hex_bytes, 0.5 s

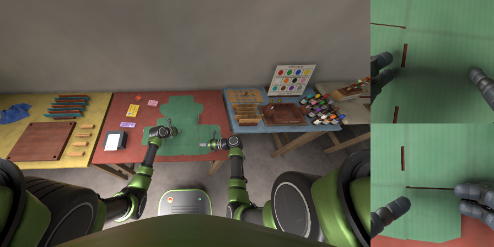R 142 866 363, -29 89 36, 96 26 12, 49, tips 0 -32 130, 12 32 130, -12 37 131. L -100 859 468, -8 86 51, 100 5 7, 92, tips 0 55 146, 12 -54 146, -12 -54 146. Base. Camera 881, 0 85 53, 100 0 0

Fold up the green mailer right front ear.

88971268BA9D8087FFB948008008008008008008007BD7F480180480280080080037C800800800800800800800800800800800800
